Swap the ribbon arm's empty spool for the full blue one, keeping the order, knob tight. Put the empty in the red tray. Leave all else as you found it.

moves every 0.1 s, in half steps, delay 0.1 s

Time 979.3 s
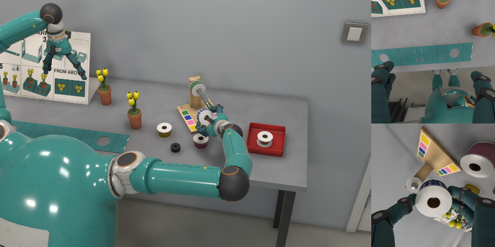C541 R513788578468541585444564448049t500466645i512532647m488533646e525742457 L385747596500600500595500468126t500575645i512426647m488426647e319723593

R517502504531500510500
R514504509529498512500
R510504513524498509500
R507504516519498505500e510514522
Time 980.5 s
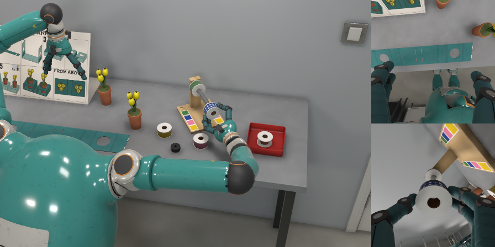C541 R519788585465500594434571475049t500466645i512532647m488533646e530748468 L385747596500600500595500468126t500575645i512426647m488426647e319723593

R500500503
R499500504
R498500509
R498502509
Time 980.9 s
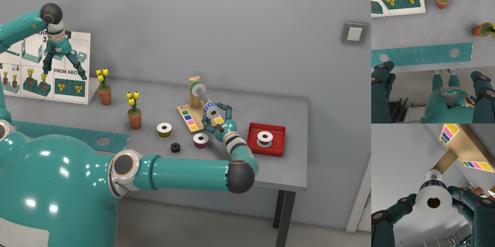C541 R519788586465500594434571475049t500466645i512532647m488533646e530748468 L385747596500600500595500468126t500575645i512426647m488426647e319723593

R498502509
R499500510
R499498510
R497498510
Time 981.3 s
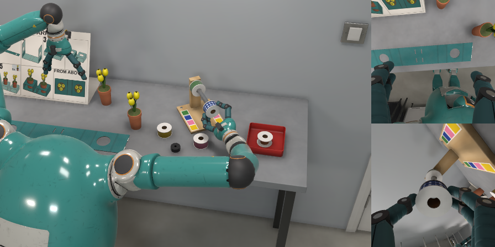C541 R519788588465500594434571475049t500466645i512532647m488533646e531746472 L385747596500600500595500468126t500575645i512426647m488426647e319723593

R497500510
R494500510
R494498510
R497498510e502502507
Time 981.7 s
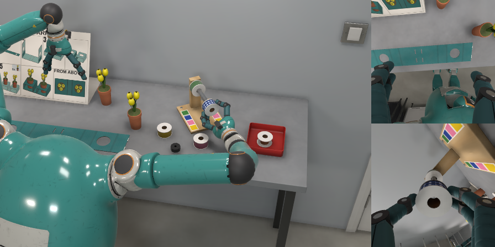C541 R518788590465500594434571475049t500466645i512532647m488533646e531745474 L385747596500600500595500468126t500575645i512426647m488426647e319723593

R497500510
R497502510
R495498512
R495500509
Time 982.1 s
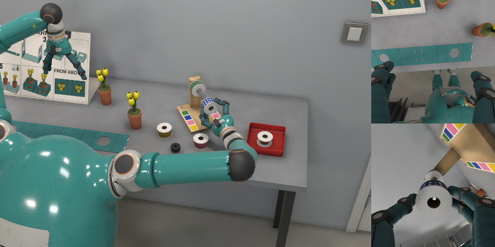C541 R517788593465500594434571475049t500466645i512532647m488533646e531745477 L385746596500600500595500468126t500575645i512426647m488426647e319724593

R497500510e502504507
R497502510
R497502510
R495498509
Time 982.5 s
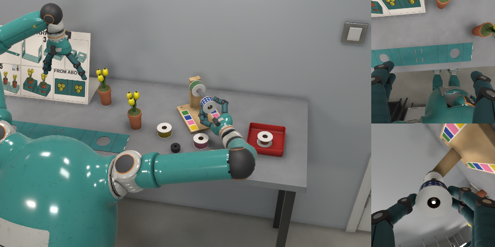C541 R516788595465500594434571475049t500466645i512532647m488533646e532745479 L385747596500600500595500468126t500575645i512426647m488426647e320724593

R495500509
R497500510e503504505
R497500510
R498502509
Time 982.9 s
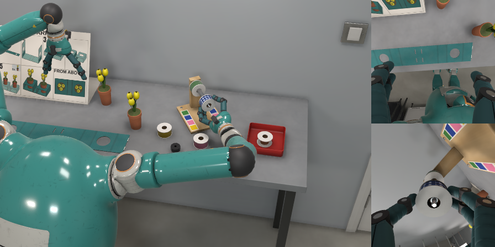C541 R515788597465500594434571475049t500466645i512532647m488533646e532745481 L385746596500600500595500468126t500575645i512426647m488426647e320724593

R495498512
R495500512
R497500510
R498500509
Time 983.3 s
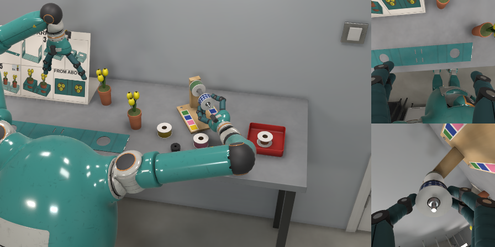C541 R515788599465500594434571475049t500466645i512532647m488533646e532745483 L385747596500600500595500468126t500575645i512426647m488426647e320724593

R498500509
R495500509
R494500510
R495500512
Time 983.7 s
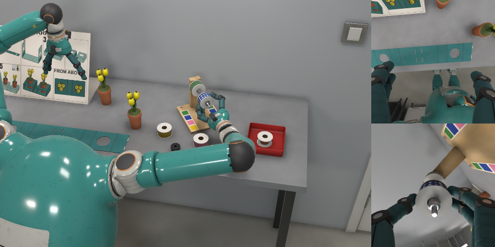C541 R514788601465500594434571475049t500466645i512532647m488533646e532745485 L385747596500600500595500468126t500575645i512426647m488426647e320724593

R497500510
R497500510
R497500510
R497500510e503506505
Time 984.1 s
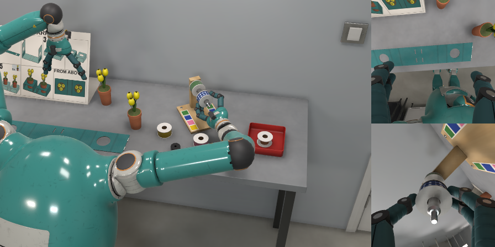C541 R513788604465500594434571475049t500466645i512532647m488533646e532745488 L385747596500600500595500468126t500575645i512426647m488426647e320724593

R497500510
R498502509
R495500512
R495498512
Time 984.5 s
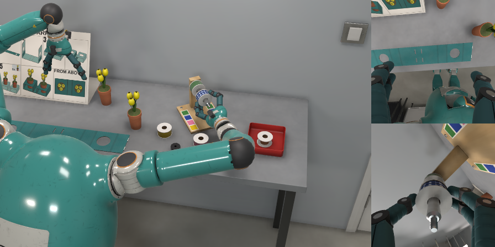C541 R512788606465500594434571475049t500466645i512532647m488533646e533746490 L385747596500600500595500468126t500575645i512426647m488426647e319723593

R495498509
R495500509
R495500509
R495500512
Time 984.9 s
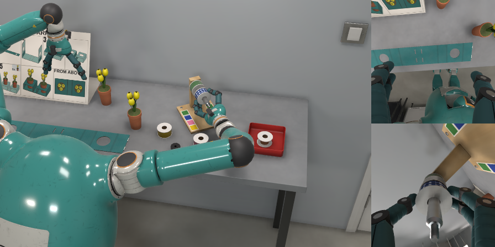C541 R511788608465500594434571475049t500466645i512532647m488533646e533746492 L385747596500600500595500468126t500575645i512426647m488426647e319723593

R497500510
R497500510
R498500509
hold
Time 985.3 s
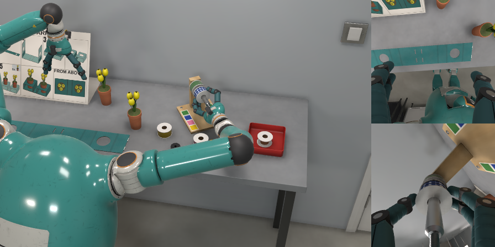C541 R510788610465500594434571475049t500466645i512532647m488533646e532746494 L385747596500600500595500468126t500575645i512426647m488426647e319723593

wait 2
Rt500509499i500493499m500493499
Rt500501500i500499500m500499500
Rt500499500i500501500m500501500
Rt500498500i500503500m500503500
Rt500497500i500504500m500504500
Rt500493500i500508500m500507500
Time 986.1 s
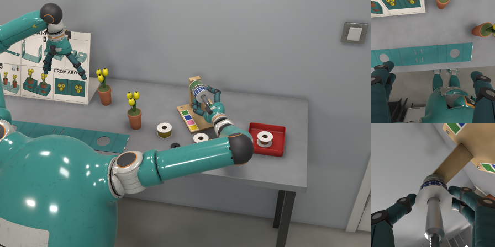C541 R510788611465500594434571475054t500464645i512534647m488535647e532746494 L385747596500600500595500468126t500575645i512426647m488426647e319723593

Rt500489500i500513500m500511500
Ri500510500
hold
hold
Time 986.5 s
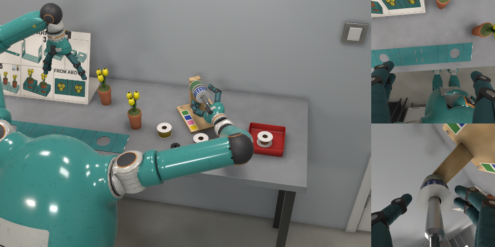C541 R510788611465500594434571475074t500454645i512546647m488545647e532746494 L385747596500600500595500468126t500575645i512426647m488426647e319723593

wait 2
R508500478
R515500458
R518500447
R515500450
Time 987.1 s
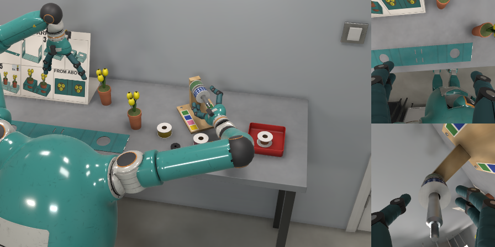C541 R511788608465500594434571475077t500453645i512546647m488547647e533746490 L385747596500600500595500468126t500575645i512426647m488426647e319723593

R516500453
R516500453
R517500452
R515500450498500499500
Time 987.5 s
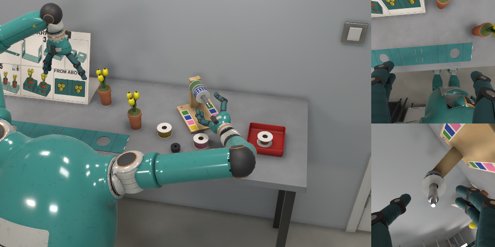C541 R515788596465500594434571475077t500453645i512546647m488547647e532745479 L385747596500600500595500468126t500575645i512426647m488426647e319723593

R511500447488500495500e486502433
R507498445478498492500
R504498451472498490500
R501500462471500488500
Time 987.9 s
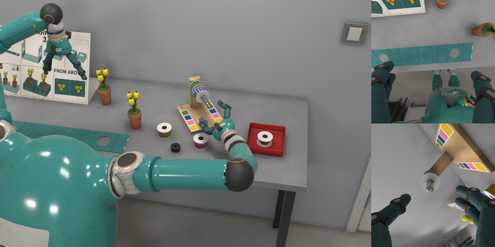C541 R518788584465509593436570469077t500452645i512546647m488547647e529745466 L385747596500600500595500468126t500575645i512426647m488426647e319724593

R496504473471500488500
R494504479471500488500
R493506481469500490500
R490506484471500491500
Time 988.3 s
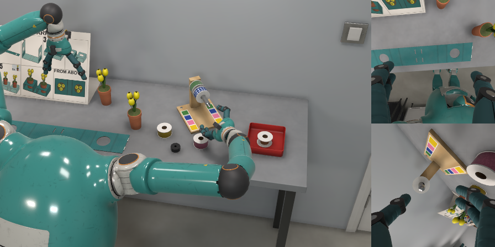C541 R518789577467532589442567454077t500452645i512546647m488547647e525740458 L385747596500600500595500468126t500575645i512426647m488426647e320724593

R490506484472500490500
R489508485471500488500e487462510
R491510489471500488500
R492510491471500488500
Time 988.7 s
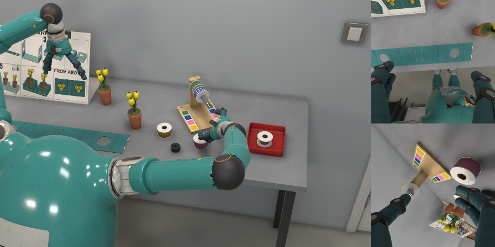C541 R515791573470553579447560440077t500452645i512546647m488547647e521731459 L385746596500600500595500468126t500575645i512426647m488426647e320724593

R491512489469500490500
R492510491471500491500
R492512494472500490500
R490514497471500488500
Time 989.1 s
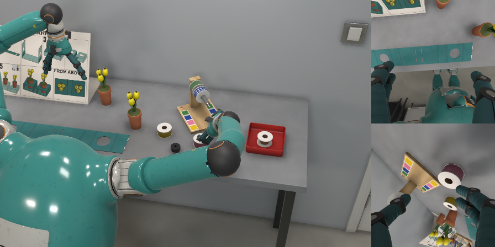C541 R514794571475571566452550428077t500452645i512546647m488547647e519723464 L385747596500600500595500468126t500575645i512426647m488426647e319724593

R490514497471500488500
R491512498472500490500
R493512502472500490500
R492514504472500490500
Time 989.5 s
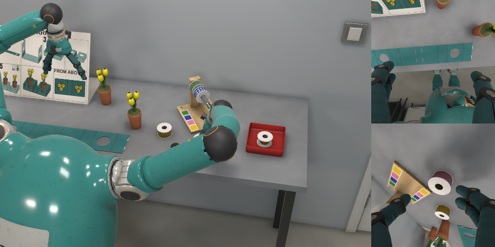C541 R512797570482586548455537418077t500452645i512546647m488547647e517718473 L385747596500600500595500468126t500575645i512426647m488426647e319724593

R489516507471500488500e494490557
R489516509471500488500e493492565
R488518514472500490500e486490569
R486520517472500490500e478488576
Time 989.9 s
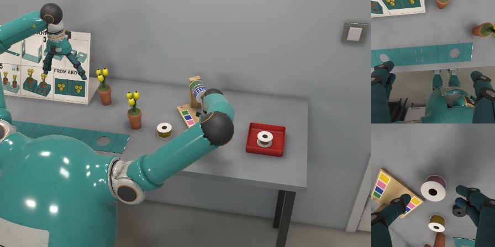C541 R510801570490595528458521412077t500452645i512546647m488547647e515716485 L385747596500600500595500468126t500575645i512426647m488426647e319724593

R486522517472500490500e474494580
R486522517474500491500e474498578
R491522514480500493500e481506560
R496522507488500495500
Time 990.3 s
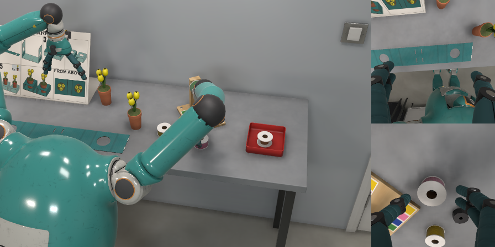C541 R507806574497600507459506409077t500452645i512546647m488547647e510714502 L385747596500600500595500468126t500575645i512426647m488426647e319723593

R500522503494500498500e500512521
R500518503497500497500
R500520500e509514508
R500520500500500500500
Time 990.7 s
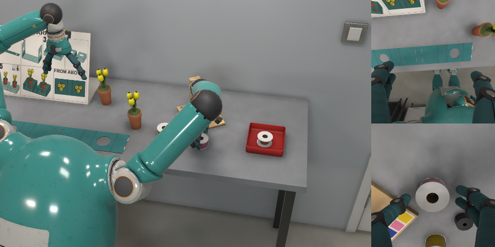C541 R507810575500600500459500409077t500452645i512546647m488547647e509716509 L385746596500600500595500468126t500575645i512426647m488426647e319724593

R501514498
hold
hold
hold
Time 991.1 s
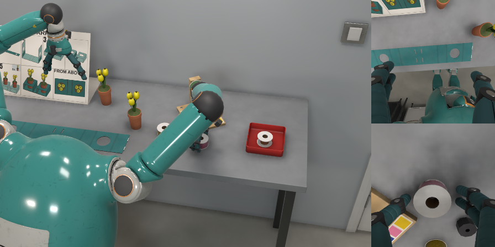C541 R507813574500600500459500409077t500452645i512546647m488547647e510718509 L385747596500600500595500468126t500575645i512426647m488426647e319724593

Rt500505500i500495500m500495500
hold
Rt500505500m500495500
Rt500505500i500495500m500495500
Rt500505500i500495500m500495500
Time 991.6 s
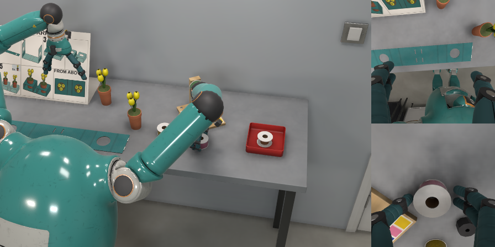C541 R507813575500600500459500409067t500457645i512542647m488542647e510718509 L385747596500600500595500468126t500575645i512426647m488426647e319724593

Rt500505500i500495500m500495500
Rt500505500i500495500m500495500
Rt500505500i500495500m500495500
Rt500505500i500495500m500495500
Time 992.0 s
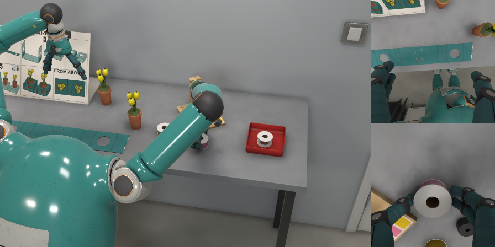C541 R507813575500600500459500409056t500463645i512536647m488536647e510718509 L385747596500600500595500468126t500575645i512426647m488426647e319724593

Rt500505500i500495500m500495500
Rt500499500i500499500m500500499
Rt500506499i500496499m500496499
Rt500512497i500491498m500491498
Rt500517496i500488497m500488498
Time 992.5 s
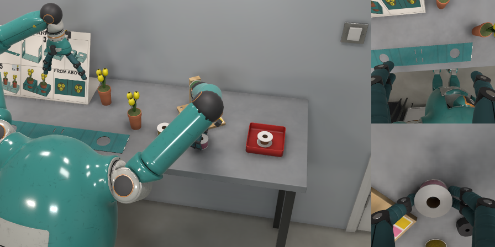C541 R507813574500600500459500409052t500465646i512534647m488534646e510718509 L385747596500600500595500468126t500575645i512426647m488426647e319724593

Rm500488498
Rt500516496i500488497m500487498
Ri500488498
Rm500488498
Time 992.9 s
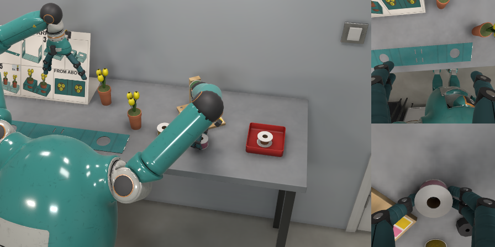C541 R507813575500600500459500409049t500466645i512533646m488533646e510718509 L385747596500600500595500468126t500575645i512426647m488426647e319724593

hold
hold
R500484497503500503500e518508479
R501466493509500505500e533514454
R507458488518500507500
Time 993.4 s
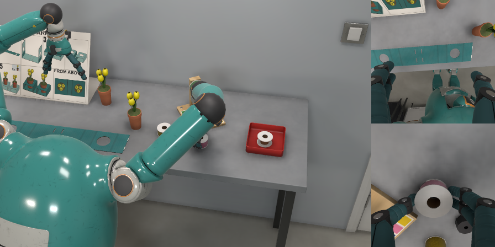C541 R507811574499600502459502409049t500467645i512533646m488533646e512718508 L385747596500600500595500468126t500575645i512426647m488426647e319723593

R512458486526500509500
R513464487529500512500
R515472489529500512500
R515480489529500512500
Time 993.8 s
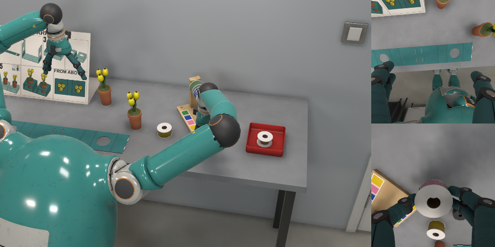C541 R509802572492597522458516411049t500467645i512533646m488533646e521724490 L385747596500600500595500468126t500575645i512426647m488426647e319723593

R513484490529500512500
R509486495529500512500
R508486496529500512500
R507486498531500510500
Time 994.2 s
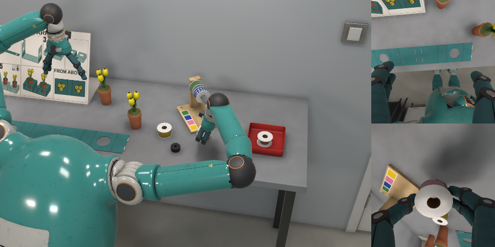C541 R512798571483589543456533416049t500467645i512533646m488533646e532748473 L385747596500600500595500468126t500575645i512426647m488426647e319723593

R508486499531500510500
R510486503529500512500
R510486503531500513500
R510488506531500513500
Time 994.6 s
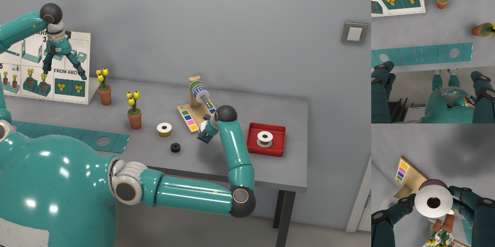C541 R513795572477575562453547426049t500467645i512533646m488533646e533771465 L385747596500600500595500468126t500575645i512426647m488426647e319723593

R512488507529500512500
R511488509531500510500
R511490512532500511500
R510490513531500513500
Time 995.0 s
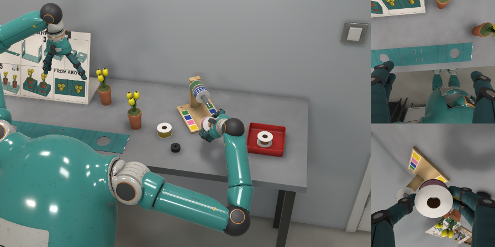C541 R516792574471556578448559438049t500467645i512533646m488533646e529786460 L385747596500600500595500468126t500575645i512426647m488426647e319723593

R510492513529500512500
R508492515531500510500
R509492518532500511500
R509494518531500513500
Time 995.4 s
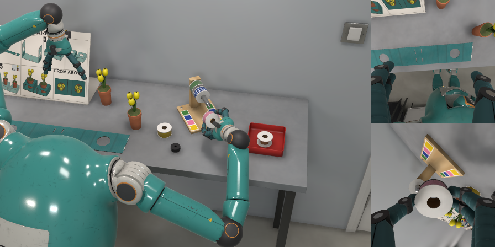C541 R518789577467534588443567453049t500467645i512533646m488533646e524800459 L385747596500600500595500468126t500575645i512426647m488426647e319723593

R507498519529500512500
R503500528529500512500
R500500534529500512500
R497500529522500508500
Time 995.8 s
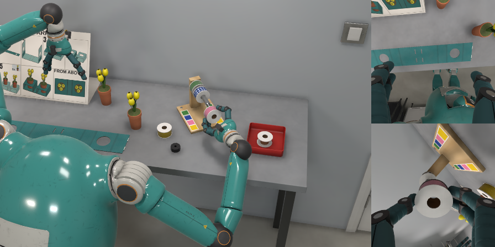C541 R519788583464510593436570468049t500467645i512533646m488533646e518814464 L385747596500600500595500468126t500575645i512426647m488426647e319723593

R499500520515502504500
R499500510
R500500503502500501500
hold
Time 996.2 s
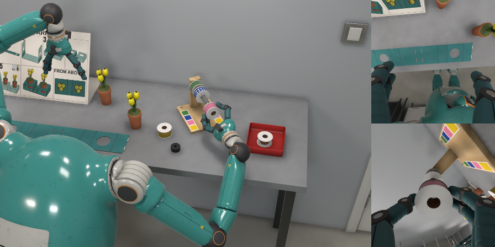C541 R518788586465500594434571475049t500467645i512533646m488533646e513821470 L385747596500600500595500468126t500575645i512426647m488426647e319723593

hold
R499498502
R499498504
R499500507
R501500508
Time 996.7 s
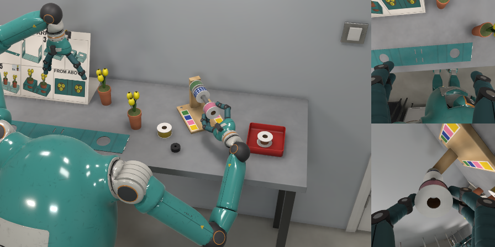C541 R518787587465500594434571475049t500467645i512533646m488533646e514821470 L385747596500600500595500468126t500575645i512426647m488426647e319723593

R501500506
R501500506
R499500507
R497498510
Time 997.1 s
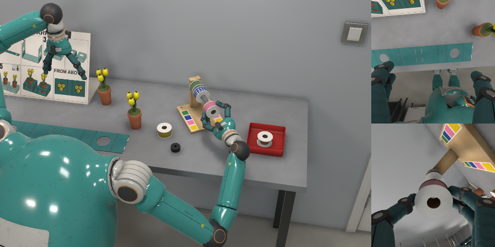C541 R518788588465500594434571475049t500467645i512533646m488533646e514821471 L385747596500600500595500468126t500575645i512426647m488426647e319723593

R497498510
R497500510
R497500510
R495500512
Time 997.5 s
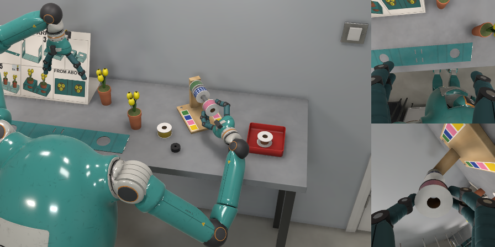C541 R518787590465500594434571475049t500467645i512533646m488533646e515820473 L385747596500600500595500468126t500575645i512426647m488426647e319723593

R495498512
R497498510
R498500512
R498500512
